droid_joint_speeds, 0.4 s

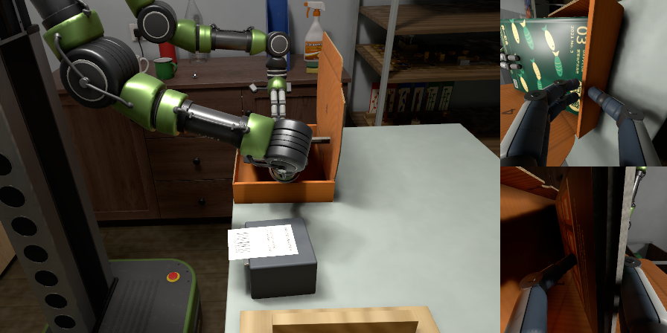R joints 9 16 59 42 -84 -107, 537 -77 113, -1 99 -13, 0 13 99, 10, tips 0 -17 144, 12 10 145, -12 10 145. L joints 7 15 68 12 -85 -99, 543 146 61, -2 -79 -62, 1 62 -79, 12, tips 0 15 146, 12 -14 147, -12 -14 147. Torso joints 748. Base. Camera 488 -889 526, -3 86 -51, 100 1 -4

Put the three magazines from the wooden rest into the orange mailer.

[-0.13, -0.10, 0.40, -0.38, -0.08, 0.31, 0.89, 0.000, -0.040, 0.013, 0.000, 0.040, 0.018, 0.000, 0.038, 0.015, -0.27, -0.07, 0.26, -0.52, -0.10, 0.32, 0.82, 0.000, 0.009, 0.000, 0.000, -0.010, 0.000, 0.000, -0.009, 0.000, 0.000, 0.000, 0.000, 0.000]
